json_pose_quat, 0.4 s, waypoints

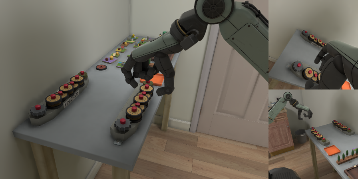R 447 134 904, 0 0 -100, 99 11 0, 35, tips 21 19 134, 21 93 136, 8 52 89, -13 48 80. Base. Camera 185 562 1198, 50 -70 -51, -80 -59 3
{"arm": {"position": [0.447, 0.134, 0.904], "rotation": [0.001, -0.666, -0.746, 0.001], "gripper": 0.035, "thumb": [0.021, 0.019, 0.134], "index": [0.021, 0.093, 0.136], "middle": [0.008, 0.052, 0.089], "ring": [-0.013, 0.048, 0.080]}, "base": [0.000, 0.000, 0.000]}

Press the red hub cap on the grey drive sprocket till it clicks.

{"done": true}
